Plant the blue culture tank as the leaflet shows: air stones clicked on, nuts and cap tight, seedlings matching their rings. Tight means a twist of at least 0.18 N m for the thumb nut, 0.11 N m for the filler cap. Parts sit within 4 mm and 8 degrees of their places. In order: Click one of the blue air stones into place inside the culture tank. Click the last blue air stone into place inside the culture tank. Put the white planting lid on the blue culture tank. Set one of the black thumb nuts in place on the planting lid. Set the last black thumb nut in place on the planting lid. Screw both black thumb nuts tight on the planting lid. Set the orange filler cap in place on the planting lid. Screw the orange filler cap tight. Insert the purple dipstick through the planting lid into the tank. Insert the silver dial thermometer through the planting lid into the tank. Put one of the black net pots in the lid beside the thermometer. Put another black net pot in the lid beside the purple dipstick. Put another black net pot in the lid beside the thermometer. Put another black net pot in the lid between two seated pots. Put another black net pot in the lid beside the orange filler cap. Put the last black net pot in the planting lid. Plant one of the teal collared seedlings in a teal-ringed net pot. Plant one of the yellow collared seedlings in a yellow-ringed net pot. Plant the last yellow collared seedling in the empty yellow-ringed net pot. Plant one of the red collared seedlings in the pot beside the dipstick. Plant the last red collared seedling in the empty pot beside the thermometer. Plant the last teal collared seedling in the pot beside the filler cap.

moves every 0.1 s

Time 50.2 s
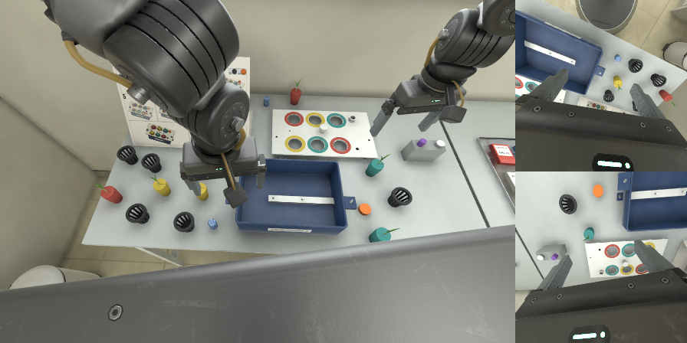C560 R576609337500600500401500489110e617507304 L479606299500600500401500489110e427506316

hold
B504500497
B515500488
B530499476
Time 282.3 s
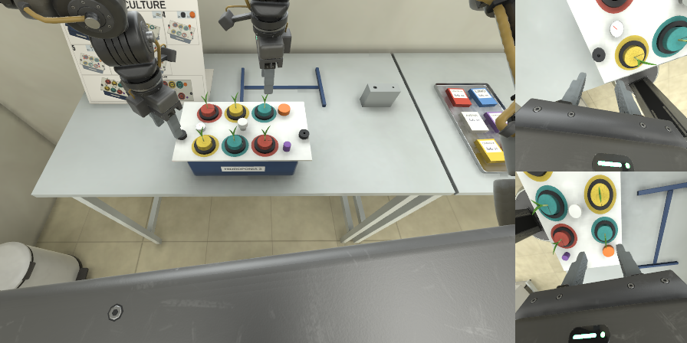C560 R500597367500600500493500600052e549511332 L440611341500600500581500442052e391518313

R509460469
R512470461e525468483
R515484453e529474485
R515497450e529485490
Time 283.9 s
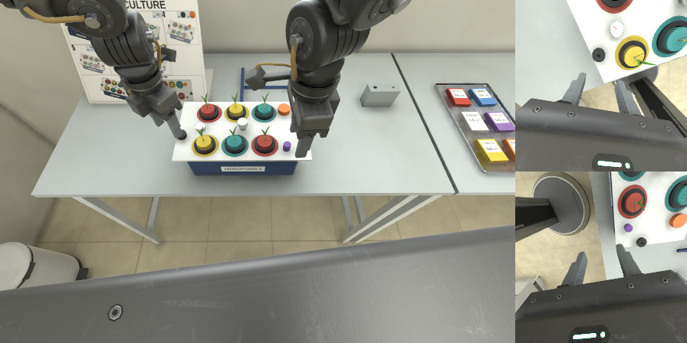C560 R513595319500600500493500600052e570501326 L440611341500600500581500442052e390518313

hold
hold
hold
hold
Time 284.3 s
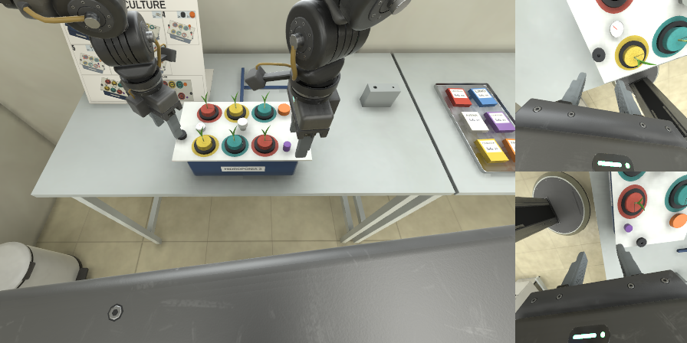C560 R513595319500600500493500600052e570501326 L440611341500600500581500442052e390518313

done
